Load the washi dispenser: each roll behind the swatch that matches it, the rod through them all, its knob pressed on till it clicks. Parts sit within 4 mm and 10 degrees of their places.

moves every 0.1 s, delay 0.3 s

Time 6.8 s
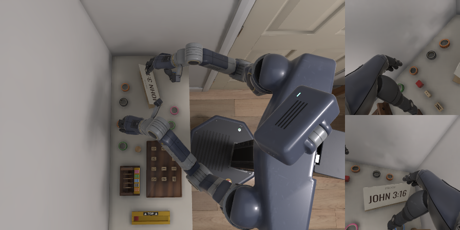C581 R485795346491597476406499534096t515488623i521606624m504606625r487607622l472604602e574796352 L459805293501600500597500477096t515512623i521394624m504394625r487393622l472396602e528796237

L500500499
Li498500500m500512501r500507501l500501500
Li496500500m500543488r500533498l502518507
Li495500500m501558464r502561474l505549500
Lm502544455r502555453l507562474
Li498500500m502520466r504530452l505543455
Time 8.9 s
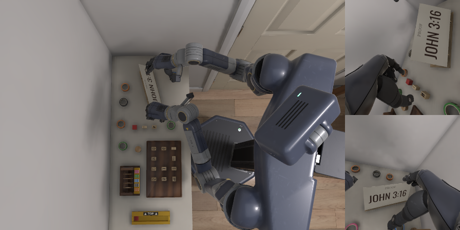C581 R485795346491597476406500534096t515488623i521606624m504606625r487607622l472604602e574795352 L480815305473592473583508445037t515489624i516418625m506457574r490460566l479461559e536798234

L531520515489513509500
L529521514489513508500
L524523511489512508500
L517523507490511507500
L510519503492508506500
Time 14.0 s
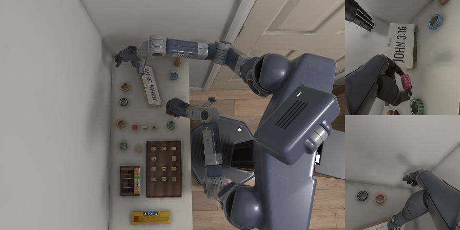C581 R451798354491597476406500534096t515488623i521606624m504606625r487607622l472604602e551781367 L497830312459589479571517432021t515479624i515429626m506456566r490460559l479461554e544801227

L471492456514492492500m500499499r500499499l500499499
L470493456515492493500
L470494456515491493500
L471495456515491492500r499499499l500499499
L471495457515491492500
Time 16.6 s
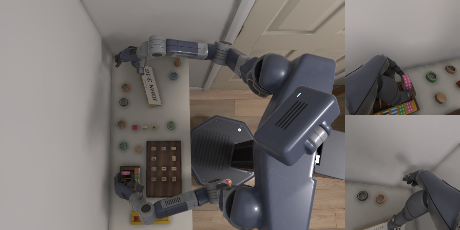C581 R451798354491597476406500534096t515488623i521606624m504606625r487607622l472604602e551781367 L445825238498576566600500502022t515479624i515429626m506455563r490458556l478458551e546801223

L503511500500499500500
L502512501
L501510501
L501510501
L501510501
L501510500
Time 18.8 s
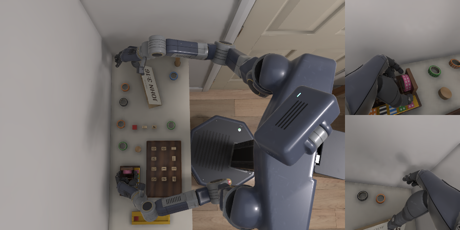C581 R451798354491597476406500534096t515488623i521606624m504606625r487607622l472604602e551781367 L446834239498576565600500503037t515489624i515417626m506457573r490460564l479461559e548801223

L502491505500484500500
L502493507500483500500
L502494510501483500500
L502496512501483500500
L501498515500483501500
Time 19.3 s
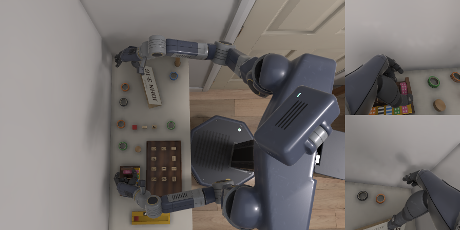C581 R451798354491597476406500534096t515488623i521606624m504606625r487607622l472604602e551781367 L446824240486575564598500522037t515489624i515417626m506456574r490460566l479461560e555801222

L501500519500483501500
L500502522501483500500
L499506525501483500500
L498510529501482500500
L497515533500483501500
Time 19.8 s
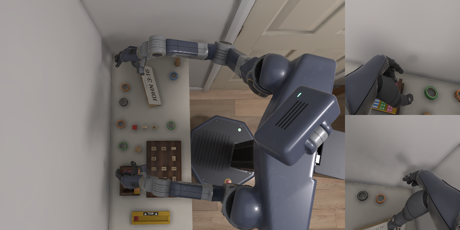C581 R451798354491597476406500534096t515488623i521606624m504606625r487607622l472604602e551781367 L445823246468575557587500549037t515489624i515417626m506456574r490460566l479461560e562801219

L495519534500485501500
L494520526501490501500
L495518515501494501500
L498511506
L500503501
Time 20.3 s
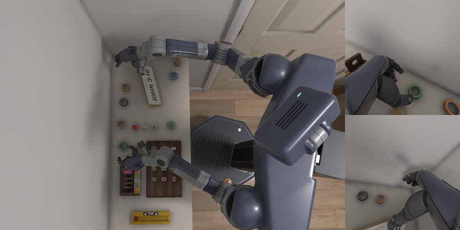C581 R451798354491597476406500534096t515488623i521606624m504606625r487607622l472604602e551781367 L443830264450575544566500575037t515489624i515417626m506456574r490460566l479461560e553801220

hold
hold
hold
hold
hold
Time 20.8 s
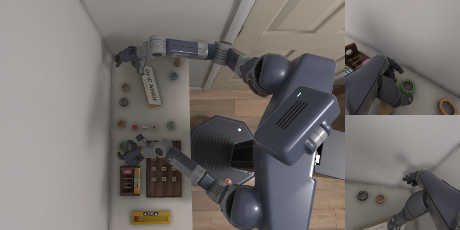C581 R451798354491597476406500534096t515488623i521606624m504606625r487607622l472604602e551781367 L441835268447574542562500579037t515489624i515417626m506456574r490460566l479461560e549801222

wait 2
L498508501
L495516503500500499500
L495516504
L497512503t500496500i500503500
L499507501t500488500i500511500
L500502500i500511500
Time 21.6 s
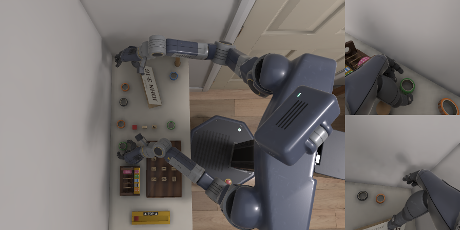C581 R451798354491597476406500534096t515488623i521606624m504606625r487607622l472604602e551781367 L440838268447574542562500579037t515489624i515417626m506456574r490460566l479461560e547801223

Lt500498500i500503500
Lt501494499i501507499m500500498r500500499l500500498
L501500499t501489498i501511498m500500497r500500497l501500497
Lt501488498i501512498m500500497
L501498499t501488498i501512498m500500497r500500497l501499497
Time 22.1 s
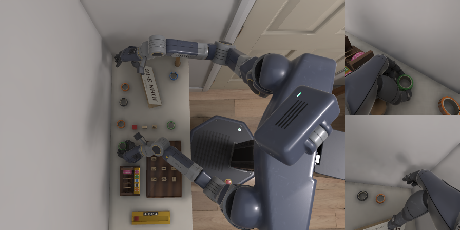C581 R451798354491597476406500534096t515488623i521606624m504606625r487607622l472604602e551781367 L439842270448574542562499579024t515480625i515426626m506456574r490460566l479461560e546801224

L501490498497502499500m500500497r500500497
L501481497494503497500t500488498m500500497l500500498
L501478495490505495500m500500497r500500497l500500498
L501481492487508494500
L501484489486509493500m500500497r500499497l500499498
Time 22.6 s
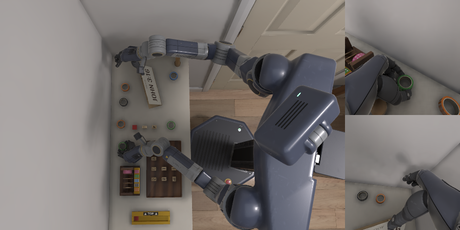C581 R451798354491597476406500534096t515488623i521606624m504606625r487607622l472604602e551781367 L439841269449576541563500578021t515478624i515428626m506456569r490460562l479460556e546801224

L501485487486508493500
L502486486486508493500t501489498m500500497r500499498l500499498
L503488485486509493500
L502489485486509493500
L502489485485508493500i501510498m500499499r500499499l500499499
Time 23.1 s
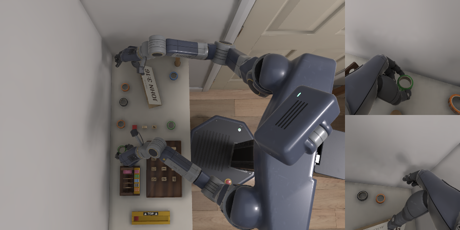C581 R451798354491597476406500534096t515488623i521606624m504606625r487607622l472604602e551781367 L440831264463589527573509568021t515478624i515428626m506456565r490459558l478459553e543801224

L503490485485508493500
L503491485486508493500r499499499
L503491485486508493500r499499499
L503492485485509493500t502489498
L503494485485509493500
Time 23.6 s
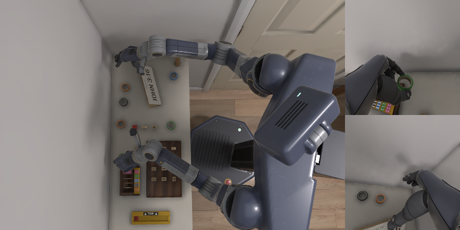C581 R451798354491597476406500534096t515488623i521606624m504606625r487607622l472604602e551781367 L441826256479598506585515551022t515478624i515428626m506456563r490458556l478458551e540800225

L503494485486508493500
L503495485486508493500
L503497485486508493500
L503498486486508493500
L503499486486509493500
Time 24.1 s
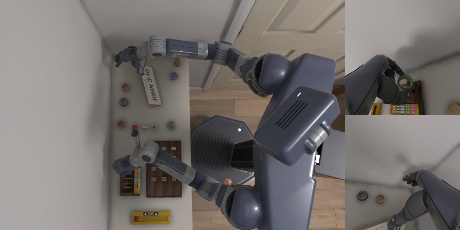C581 R451798354491597476406500534096t515488623i521606624m504606625r487607622l472604602e551781367 L443822247492598482594514532022t516478624i515428626m506455563r490457556l478458551e537800226

L503501488486509493500
L503503489485508493500
L503507491486508494500
L502510494487507494500
L502507497492505496500
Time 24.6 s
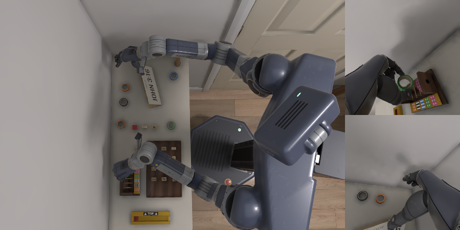C581 R451798354491597476406500534096t515488623i521606624m504606625r487607622l472604602e551781367 L445821239500590457599507513022t516478624i515428626m506455563r490457556l478458551e536799225

hold
L501500499
hold
L501501499
L501507499
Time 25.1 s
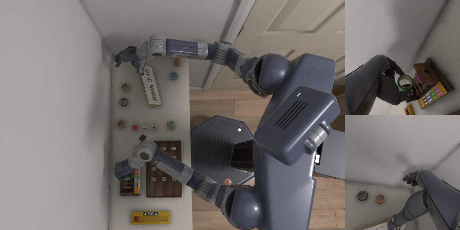C581 R451798354491597476406500534096t515488623i521606624m504606625r487607622l472604602e551781367 L446824235502581441600499502022t516478624i515428626m506455563r490457556l478458551e536799225

L501514500
L501517500t500489498i501511498
L501516500
L501511500
L501506500
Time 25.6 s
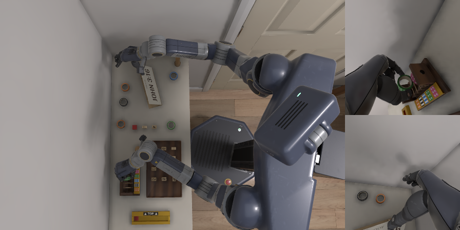C581 R451798354491597476406500534096t515488623i521606624m504606625r487607622l472604602e551781367 L446829235502581441600500502022t516478624i515428626m506455563r490457556l478458551e536799225

L500502499
L500501499
L501501498
L501501497
L501502498497500500500
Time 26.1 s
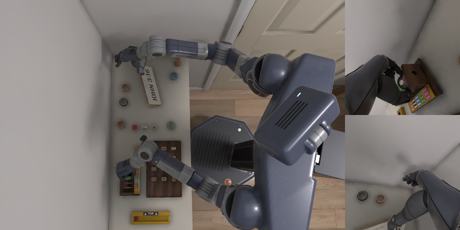C581 R451798354491597476406500534096t515488623i521606624m504606625r487607622l472604602e551781367 L446833236502581441600500502022t515478624i515428626m506455563r490457556l478458551e537800225

L501504501492500500500
L501505504487500500500
L501505505485500500500t500492499i501508499
L500503503490500500500t500497500i500503500
L500501501t500501500i500499500
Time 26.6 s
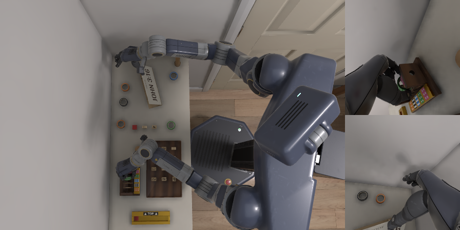C581 R451798354491597476406500534096t515488623i521606624m504606625r487607622l472604602e551781367 L446835235502576435600500502022t515478624i515428626m506455563r490457556l478458551e537799225

L501500500t500502500i500498500
L501500499500500500500t500503500i500497500
Lt500504500i500496500
Lt500508500i500491500m500501505r500502504l501502503
Li500493500m500502507r500501503l500501503
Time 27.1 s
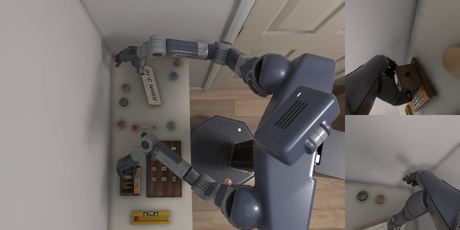C581 R451798354491597476406500534096t515488623i521606624m504606625r487607622l472604602e551781367 L446836236502567426600500502025t515480625i515426626m506455563r490457556l478458551e533799227

Lm500502508r500502507l500501504
Lm500500506r500501504l500501502
L501498500m500499504l501502504
L501486500m500499503r500500502
L503474500501500500500l501501503
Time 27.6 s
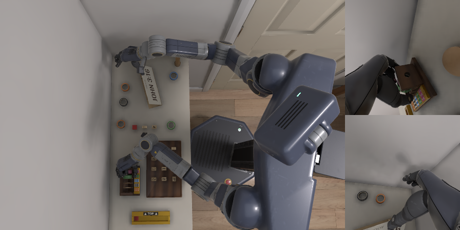C581 R451798354491597476406500534096t515488623i521606624m504606625r487607622l472604602e551781367 L446836236502567426600500502036t514489625i515418626m506458570r490459561l478459555e533798227

L514473501506501499500r500500502
L526478504511503497500r500500502l500500502
L532484514515504496500
L534490525516504496500r500500501
L533494533516504496500
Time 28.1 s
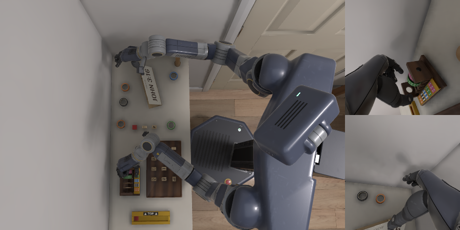C581 R451798354491597476406500534096t515488623i521606624m504606625r487607622l472604602e551781367 L449826237502572430600498501037t515489625i515418626m506457574r490460564l479461559e535799226

L531497539517504495500
L529498542517504495500
L528499542516504496500
L527499542516504496500
L525500543516504496500
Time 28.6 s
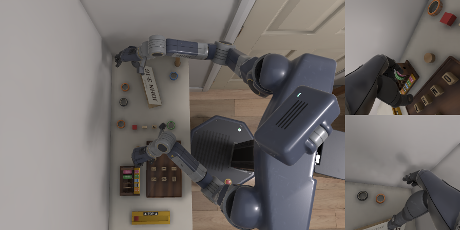C581 R451798354491597476406500534096t515488623i521606624m504606625r487607622l472604602e551781367 L467823255503589455599492491037t515489625i515418626m506457574r490460566l478461560e543801224

L523501545516504496500
L523502545516504496500
L522503545516504496500
L521503545516504496500
L520503545515504496500
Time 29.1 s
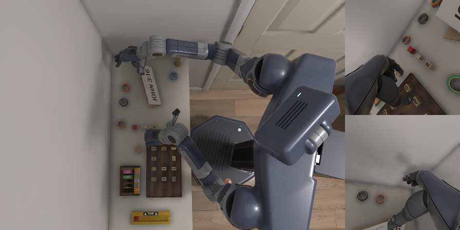C581 R451798354491597476406500534096t515488623i521606624m504606625r487607622l472604602e551781367 L481823281507598483598490480037t515489625i515418626m506457574r490460566l478461560e544801225

L519504546515504497500
L517505546516504497500
L517506546516504496500
L515506547516504496500
L514506547517504497500
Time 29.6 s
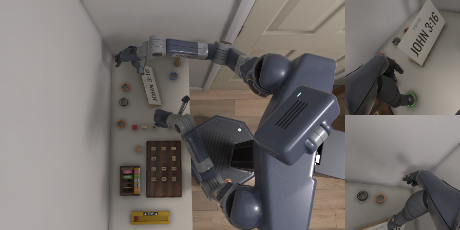C581 R451798354491597476406500534096t515488623i521606624m504606625r487607622l472604602e551781367 L492825308514598511595490470037t515489625i515418626m506457574r490460566l478461560e542800227

L512508547517504497500
L509509547517505496500
L505511547517505496500
L499512544517504496500
L494512536516504497500
